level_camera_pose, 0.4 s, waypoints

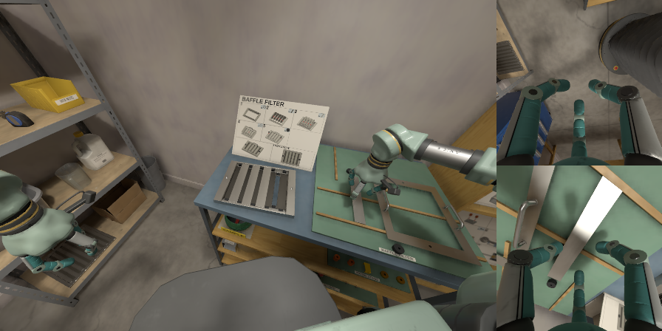R 423 503 398, 8 100 5, -95 6 31, 58, tips 0 -37 147, 32 18 147, -32 18 147. L -411 429 153, 0 100 0, 100 0 1, 34, tips 0 25 147, 22 -12 146, -21 -13 147. Base. Camera 1434, 0 68 73, 100 0 0
R606626349508600505405506531058t500500500i500500500m500500500 L397607288500600500600500501034t500500500i500500500m500500500 B500500500

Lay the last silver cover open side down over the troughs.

R606637348502600507405500531064t500497500i502502500m497502500 L397607288500600501600500501034i500500501
